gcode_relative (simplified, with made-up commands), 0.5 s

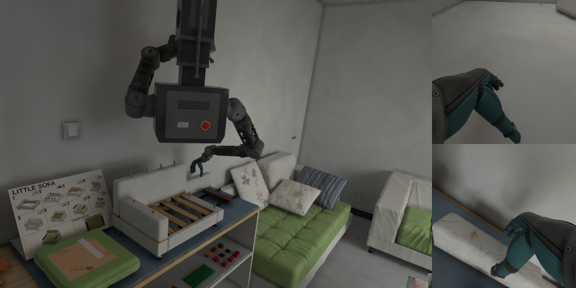R 506 -192 144, -1 0 -100, 83 56 0, 72, tips 15 3 124, 21 90 125, 4 90 125, -13 91 122. L 530 -138 911, 67 51 -54, -71 65 -27, 96, tips 15 12 123, 21 -106 124, 4 -106 125, -13 -107 122. Base. Camera -1339 286 864, 92 -30 -25, -29 -95 9

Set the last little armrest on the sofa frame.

T1 G91 G1 X-0.5 Y0.3 Z-44.3 A0.0 B0.0 C-0.5 S72.4
